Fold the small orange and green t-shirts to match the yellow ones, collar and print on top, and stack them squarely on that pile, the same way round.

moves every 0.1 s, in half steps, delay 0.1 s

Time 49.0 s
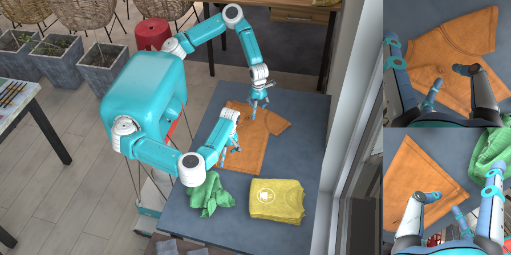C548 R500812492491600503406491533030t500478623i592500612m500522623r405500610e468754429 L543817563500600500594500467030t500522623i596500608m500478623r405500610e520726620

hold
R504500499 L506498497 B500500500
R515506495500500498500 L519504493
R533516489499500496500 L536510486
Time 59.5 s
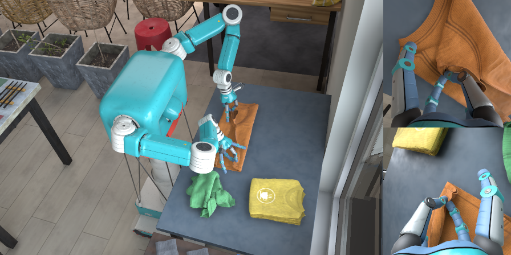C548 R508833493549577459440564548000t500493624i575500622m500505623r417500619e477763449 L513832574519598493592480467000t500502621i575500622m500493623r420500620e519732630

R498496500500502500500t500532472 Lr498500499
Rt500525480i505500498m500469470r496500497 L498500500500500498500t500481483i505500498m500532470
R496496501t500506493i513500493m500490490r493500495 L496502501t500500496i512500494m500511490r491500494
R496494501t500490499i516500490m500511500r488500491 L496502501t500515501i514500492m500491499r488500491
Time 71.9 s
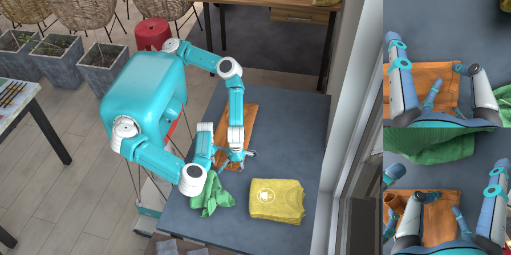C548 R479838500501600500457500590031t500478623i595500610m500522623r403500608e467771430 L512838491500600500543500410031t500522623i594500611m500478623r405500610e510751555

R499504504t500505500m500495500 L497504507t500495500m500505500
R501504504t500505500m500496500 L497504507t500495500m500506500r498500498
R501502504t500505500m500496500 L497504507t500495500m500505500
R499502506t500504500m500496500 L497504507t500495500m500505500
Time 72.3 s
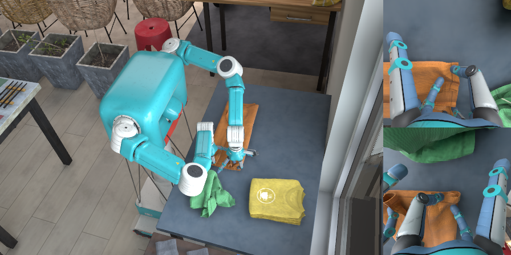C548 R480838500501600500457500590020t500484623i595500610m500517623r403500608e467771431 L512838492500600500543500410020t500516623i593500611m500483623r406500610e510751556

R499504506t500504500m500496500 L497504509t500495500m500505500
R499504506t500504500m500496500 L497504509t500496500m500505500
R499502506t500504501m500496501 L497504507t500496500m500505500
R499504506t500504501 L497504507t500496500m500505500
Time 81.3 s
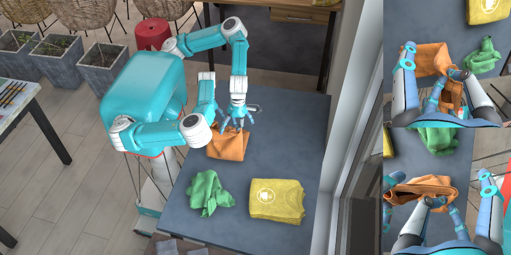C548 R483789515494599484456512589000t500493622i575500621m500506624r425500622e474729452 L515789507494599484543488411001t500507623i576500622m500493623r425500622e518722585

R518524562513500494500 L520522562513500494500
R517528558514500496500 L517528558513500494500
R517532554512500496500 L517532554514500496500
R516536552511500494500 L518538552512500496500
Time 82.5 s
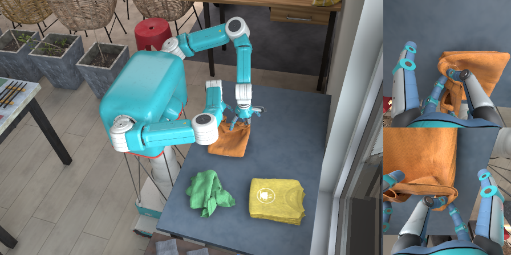C548 R494817546504599510456492590000t500493622i575500621m500506624r425500622e481749471 L526818538504599510543507410001t500507623i576500622m500493623r425500622e522730596

R505542515508500499500 L505542515506500497500
R502534512506500499500 L502534512506500497500
R501526508504500497500 L501526506
R499518504504500497500 L499518504504500499500
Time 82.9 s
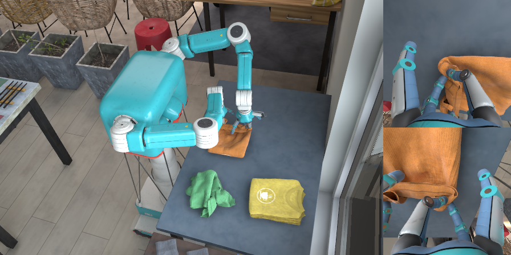C548 R495827549505599515456489589000t500493622i575500621m500506624r425500622e481757472 L527827541506599515544511411001t500507623i576500622m500493623r425500622e524735594

R498510502 L499508504
hold
hold
hold
hold
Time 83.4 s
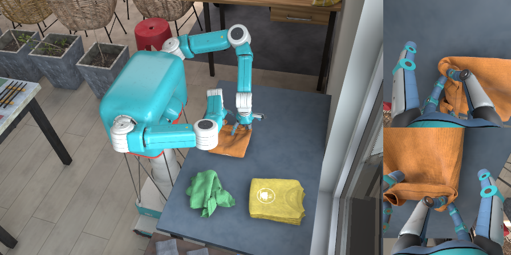C548 R495829550506599516456488589000t500493622i575500621m500506624r425500622e481759472 L527829541506599516544512411001t500507623i576500622m500493623r425500622e524737593

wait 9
R498490498498502500500 L498492498498500500500
R497484496496502501500 L497484494496500501500
R497476492494500503500 L494476491494500501500e497482505
R494470489492500503500 L494470489492500503500
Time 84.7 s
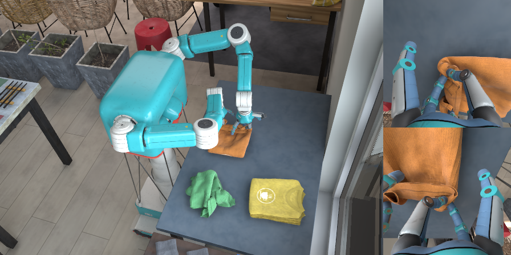C548 R495827549505599514457489590000t500493622i575500621m500506624r425500622e481758473 L527827541505599514544511411001t500507623i576500622m500493623r425500622e524736594

R494464485492500501500 L492466485492500503500
R491464481490500504500 L491464481490500504500
R492468477488500504500 L490468477488500504500
R490476473488500504500 L488474474488500504500
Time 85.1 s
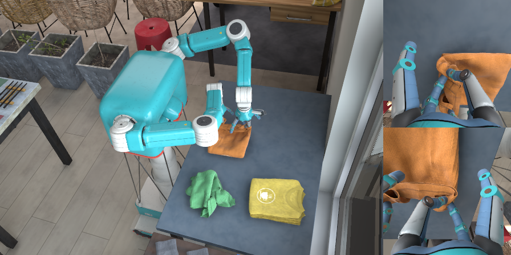C548 R494820545503600508457494590000t500493622i575500621m500506624r425500622e481753472 L526820537503600508544506410001t500507623i576500622m500493623r425500622e523732595

R487484470486500504500 L487482470486500504500
R486488464485500506500 L486488464485500505500
R483492458485500506500e500478488 L483492460485500506500
R483494456485500505500e500478486 L483492456485500506500
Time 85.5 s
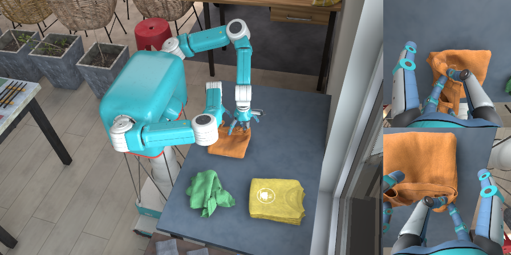C548 R491817538499600498457501590000t500493622i575500621m500506624r425500622e481749470 L523817529500600497543498410001t500507623i576500622m500493623r425500622e523732596

R486494464485500505500e499488494 L484494464485500505500
R490496477485500506500 L490496475485500505500
R495512493486500504500 L495512493486500504500
R501526506488500504500 L501524504488500504500
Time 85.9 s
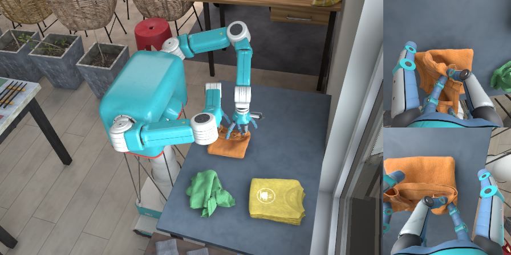C548 R489817531495599487457510590000t500493622i575500621m500506624r425500622e481746469 L521817522496599487544490411001t500507623i576500622m500493623r425500622e524734595

R502536514490500504500 L502534512490500504500
R503538516492500503500 L503538516492500503500
R505532515494500501500 L503534518494500503500
R505524515 L505524515496500501500
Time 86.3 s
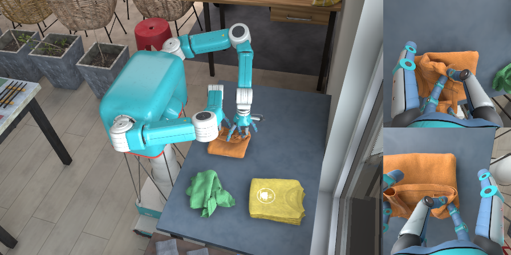C548 R490825533492598481456514589000t500493622i575500621m500506624r425500622e481751475 L521825525493598480544485411001t500507623i576500622m500493623r425500622e525740599

R502516514498500500500 L504514514
R502510510498500500500e498520512 L502508510498500500500
L501504506
hold
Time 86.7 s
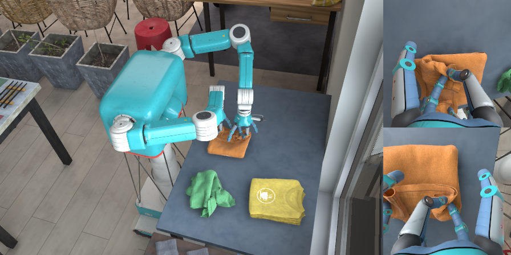C548 R491829536492597479456516589000t500493622i575500621m500506624r425500622e481755480 L522829527493597478544484412001t500507623i576500622m500493623r425500622e526743602

R498498502 L498498500
hold
hold
hold
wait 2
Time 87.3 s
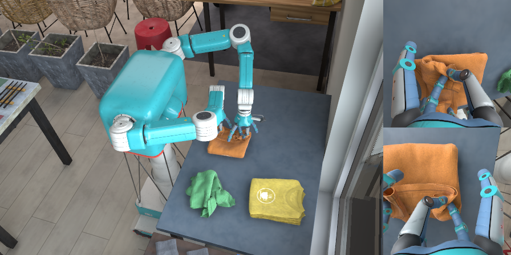C548 R491829536492597479456516589000t500493622i575500621m500506624r425500622e481755480 L522829527493597478544484412001t500507623i576500622m500493623r425500622e526743602

Le502514510
hold
R498494500 L498494502e505530517
R501486504 L501484504e503524518
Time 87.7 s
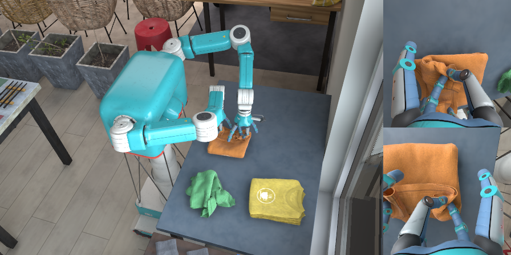C548 R491829536492597479456516589000t500493622i575500621m500506624r425500622e481756480 L522829527493597478544484412001t500507623i576500622m500493623r425500622e526745603

R502480510e498504502 L502480510e503508518
R502470514502500500500e500508500 L502468512502502498500e501488516
R502460512504500497500e500490502 L502460514
R502450510e500468502 L502450514504500499500
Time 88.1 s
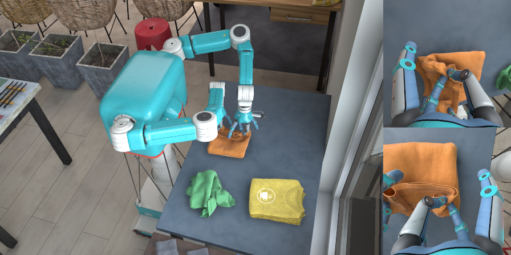C548 R491824538493598480456515589000t500493622i575500621m500506624r425500622e481756480 L523824529493598479543484411001t500507623i576500622m500493623r425500622e526746607

R501442508502500498500e500462500 L502440510504500499500
R499436504502500500500e499462494 L499438504504500499500
R497428494502500500500 L497428492502500498500
R491428481 L491428481
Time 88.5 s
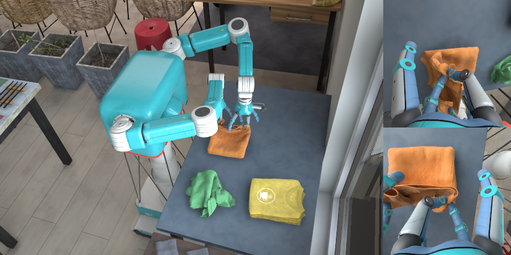C548 R492811539494598482457514589000t500493622i575500621m500506624r425500622e481748480 L523811531494598481544486411001t500507623i576500622m500493623r425500622e525739609

R487430470 L487430470
R485436460 L486436462
R483448454 L483448456502500500500
R480462451500500500500 L480462451
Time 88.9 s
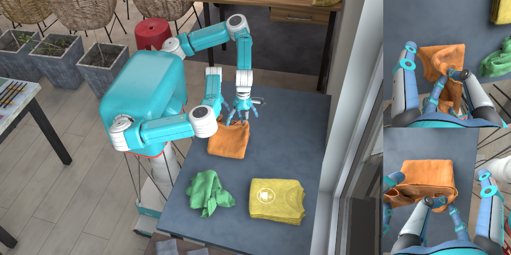C548 R489798532494598482457514589000t500493622i575500621m500506624r425500622e480740472 L521797524494598482544486411001t500507623i576500622m500493623r425500622e524732605

R479470445502500500500 L477470443
R478478437 L476478437
R475482431 L473482433502500500500
R475484431500500500500e479486431 L473486431
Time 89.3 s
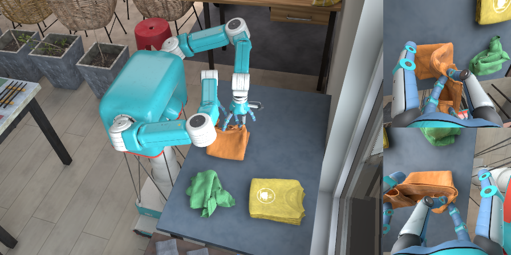C548 R485792519494598483457513589000t500493622i575500621m500506624r425500622e478737459 L516792511494598483544487411001t500507623i576500622m500493623r425500622e522729593

R475490431502500500500 L473490431502500498500
R475500433502500500500 L473500433502500498500
R475508433502500500500 L475508433502500498500
R475518435502500500500 L475518435502500498500
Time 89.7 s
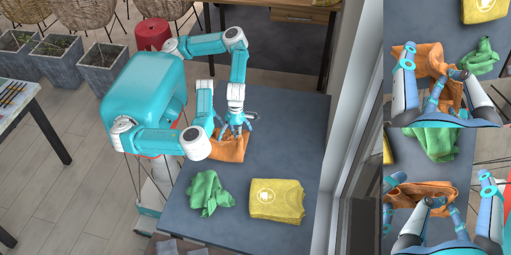C548 R480791504495599484457512589000t500493622i575500621m500506624r425500622e473736444 L511791496495599484543488411001t500507623i576500622m500493623r425500622e518730578

R478524437504500497500 L476524437502500498500
R478530441 L476530441502500500500
R479532445 L477534445502500500500
R482534452500500500500 L480534453
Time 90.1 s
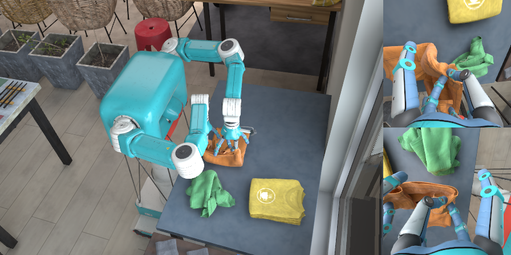C548 R475798491496599486457510590000t500493622i575500621m500506624r425500622e466740429 L506797483495599487543490410001t500507623i576500622m500493623r425500622e512734563

R483534460 L483534460
R487532468 L487532468
R490528475 L490528475
R493520483 L493520483
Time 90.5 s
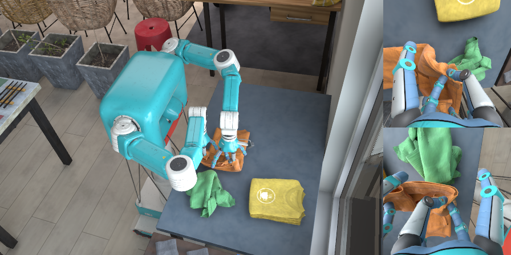C548 R472805483496599487457510590000t500493622i575500621m500506624r425500622e460745420 L503805474495599487543490410001t500507623i576500622m500493623r425500622e507740553

R494514489 L494514489
hold
R498500498
L498496500
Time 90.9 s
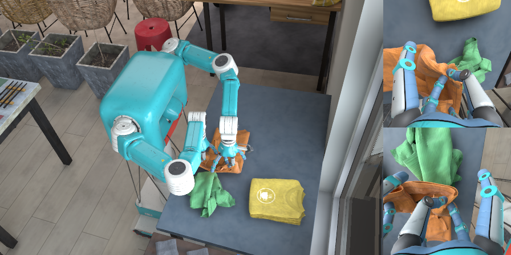C548 R471808480496599487457510589000t500493622i575500621m500506624r425500622e458747418 L503808472495599487543490410001t500507623i576500622m500493623r425500622e505743550

hold
hold
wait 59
R499484504 L501486504
R500472510498500500500 L503472508498500500500
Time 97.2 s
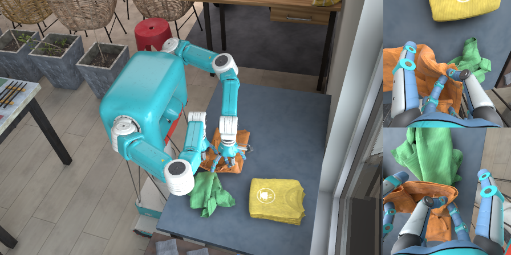C548 R471808480496599486457510590000t500493622i575500621m500506624r425500622e458747418 L502808472495599487543490410001t500507623i576500622m500493623r425500622e505743550

R503462518496500503500 L506460515496500501500
R506458523494500503500 L509456521494500503500
R509458529 L511458529494500503500e522468535
R510464535494500501500 L511466533494500501500
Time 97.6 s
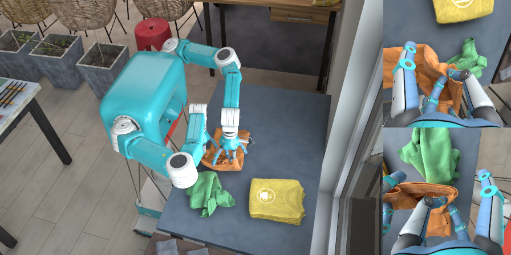C548 R472800484494599484456512589000t500493622i575500621m500506624r425500622e461743422 L504800475494598483544488411001t500507623i576500622m500493623r425500622e508739555

R511470541494500501500 L513472541496500501500
R514476546494500503500 L513476544496500503500
R513482541 L513480541496500503500
R509488533498500500500 L509488533
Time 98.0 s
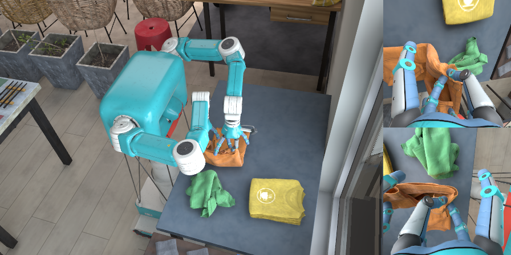C548 R475794493493598480456515589000t500493622i575500621m500506624r425500622e467738431 L507795484493598480544485411001t500507623i576500622m500493623r425500622e513733565

R503494518 L505494519498502500500
L501496506
L498496500500500500500
hold
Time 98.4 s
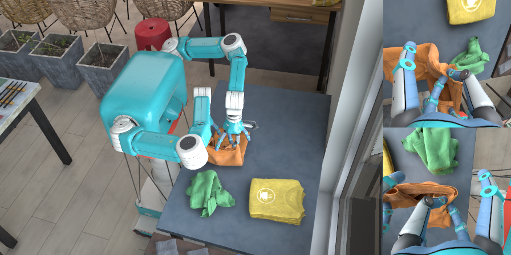C548 R476794496493598479456515589000t500493622i575500621m500506624r425500622e470738436 L509794487493597479543484411001t500507623i576500622m500493623r425500622e516733570

hold
hold
R502496510498500500500 L502496510498500500500
R505492519494500501500 L505492519496500501500
R509490533492500501500 L509490533494500503500
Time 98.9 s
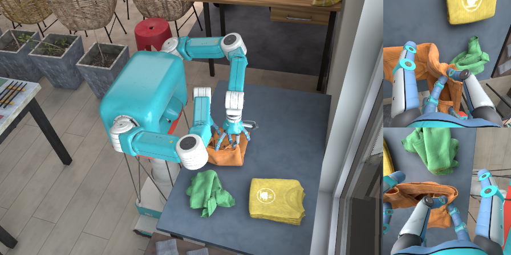C548 R477794496492598479456515589000t500493622i575500621m500506624r425500622e470738437 L509794488493597479544484411001t500507623i576500622m500493623r425500622e516732571

R513492541492500503500e521488553 L513490541492500503500
R516494548492500503500e522488561 L514494548492500503500
R516498552492500501500e517476568 L516498552492498503500
R517506554492500501500e513474571 L517504554492500503500
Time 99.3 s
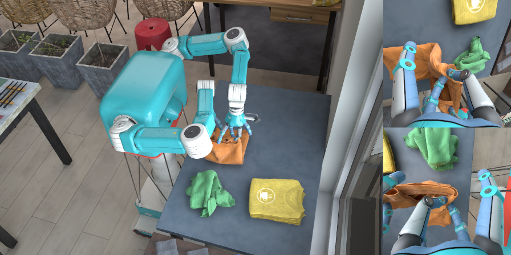C548 R480792504490596474456520588000t500493622i575500621m500506624r425500622e475735448 L511792496491596474544481412001t500507623i576500622m500493623r425500622e520732581

R517512554494500501500e513490569 L517510554494500501500
R514518552496498501500 L516516552496500501500
R514522550496498501500 L516522550496500503500
R514526546 L516524546
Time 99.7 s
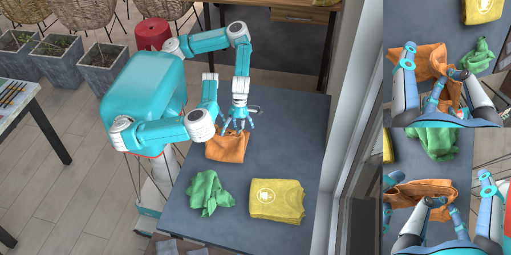C548 R484795516489595469455523586000t500493622i575500621m500506624r425500622e478733462 L515795507490595470545477414001t500507623i576500622m500493623r425500622e523734595

R513528542 L513528542
R512532539502500500500 L510532539502500498500
R510536537 L512536537
R509538533504500499500 L511538533504500499500
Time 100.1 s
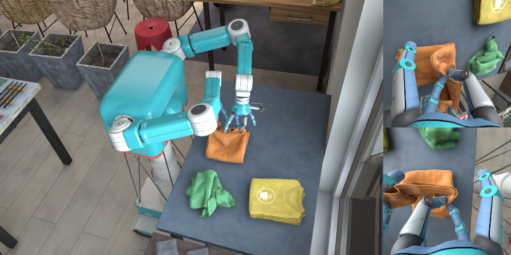C548 R487802525489594468455524586000t500493622i575500621m500506624r425500622e480738473 L519802517489594469545477414001t500507623i576500622m500493623r425500622e525737604

R508536527504500497500 L508536527
R505530519 L505528519
R502520514 L502518514
R499508508502500500500 L499508508502500498500
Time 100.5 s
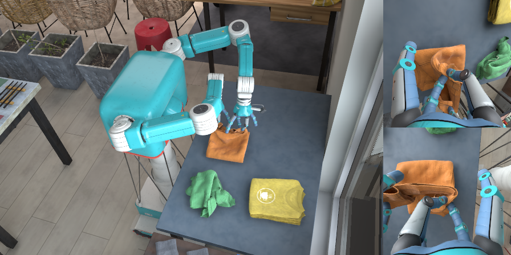C548 R489810531490595470455523587000t500493622i575500621m500506624r425500622e480743478 L521810523489595470545478413001t500507623i576500622m500493623r425500622e525741608

hold
R498498498
hold
hold
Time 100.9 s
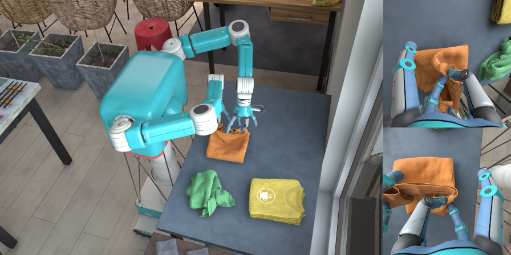C548 R489811532490595471455522587000t500493622i575500621m500506624r425500622e480745479 L521811523490595471545478413001t500507623i576500622m500493623r425500622e525742608

hold
hold
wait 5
Re502520498 Le500500500
Re503534495
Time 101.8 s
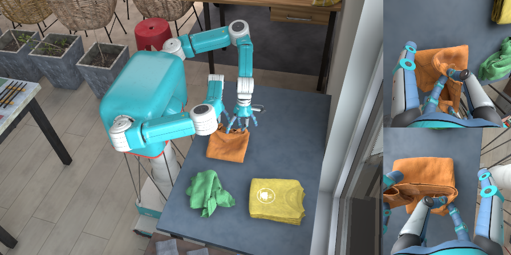C548 R489811532490595471455522587000t500493622i575500621m500506624r425500622e480745479 L521811524490595471545478413001t500507623i576500622m500493623r425500622e525742608

R501500504e502532502 L501502504
R504506512502500498500e501524504 L504508510502500500500
R505514519504500497500e500520510 L505516517504500499500
R506522523506500497500e499524516 L508524523506500499500
